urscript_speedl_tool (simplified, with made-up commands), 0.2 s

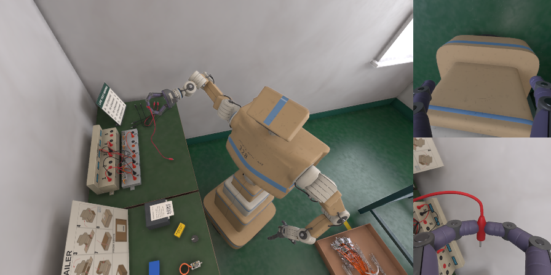R -273 655 676, -83 5 -55, -30 -88 37, 5, tips 0 -12 131, 0 10 130. L 500 1388 283, -4 96 26, -73 15 -66, 126, tips 0 75 146, 0 -74 147. Base. Camera 1890, 2 80 61, 100 -2 0

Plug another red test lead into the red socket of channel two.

right: speedl(in_tool([0.012, 0.034, 0.040, -0.02, -0.03, 0.19]), a=5)
right: rq_move(255)
right: set_thumb([0.000, 0.000, 0.000])
right: set_index([0.000, 0.000, 0.000])
left: speedl(in_tool([0.000, 0.000, 0.000, 0.00, 0.00, 0.00]), a=5)
left: rq_move(0)
left: set_thumb([0.000, 0.000, 0.000])
left: set_index([0.000, 0.000, 0.000])
set_base([0.000, 0.000, 0.00])
